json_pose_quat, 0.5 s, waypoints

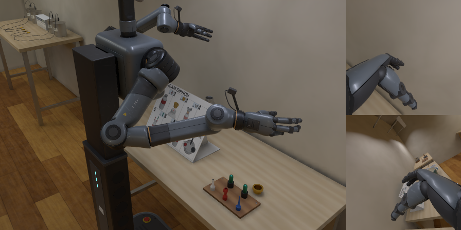R 251 -615 470, 97 -18 -18, -16 -98 11, 87, tips 17 -6 123, 28 97 125, 6 99 125, -13 40 67. L 522 48 558, 51 -82 -26, -79 -57 24, 96, tips 17 13 122, 29 -106 123, 6 -107 125, -18 -107 121. Base. Camera -600 -1135 1010, 53 69 -49, 79 -61 -1
{"right": {"position": [0.251, -0.615, 0.470], "rotation": [0.095, 0.768, -0.028, 0.632], "gripper": 0.087, "thumb": [0.017, -0.006, 0.123], "index": [0.028, 0.097, 0.125], "middle": [0.006, 0.099, 0.125], "ring": [-0.013, 0.040, 0.067]}, "left": {"position": [0.522, 0.048, 0.558], "rotation": [0.360, 0.737, -0.294, 0.491], "gripper": 0.096, "thumb": [0.017, 0.013, 0.122], "index": [0.029, -0.106, 0.123], "middle": [0.006, -0.107, 0.125], "ring": [-0.018, -0.107, 0.121]}, "base": [0.000, 0.000, 0.000]}

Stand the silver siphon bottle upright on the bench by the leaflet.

{"right": {"position": [0.345, -0.505, 0.362], "rotation": [-0.070, 0.774, 0.159, 0.608], "gripper": 0.082, "thumb": [0.017, -0.003, 0.124], "index": [0.028, 0.097, 0.124], "middle": [0.006, 0.096, 0.125], "ring": [-0.013, 0.040, 0.066]}, "left": {"position": [0.521, 0.048, 0.559]}}
